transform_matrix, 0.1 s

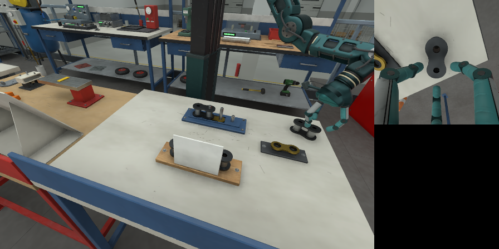R 479 -236 70, 0 0 -100, 74 67 0, 63, tips 0 -39 152, 35 20 152, -34 20 153. Base. Camera 313 -929 441, -40 69 -61, 86 51 2
matrix: -0.673 0.740 0.003 0.479 0.740 0.673 0.004 -0.236 0.001 0.005 -1.000 0.070; gripper: 0.063; thumb: 0.000 -0.039 0.152; index: 0.035 0.020 0.152; middle: -0.034 0.020 0.153
base: 0.000 0.000 0.000

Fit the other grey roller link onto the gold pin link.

matrix: -0.672 0.740 0.004 0.478 0.740 0.672 0.003 -0.238 0.000 0.005 -1.000 0.054; gripper: 0.053; thumb: 0.000 -0.034 0.152; index: 0.032 0.019 0.152; middle: -0.029 0.017 0.153
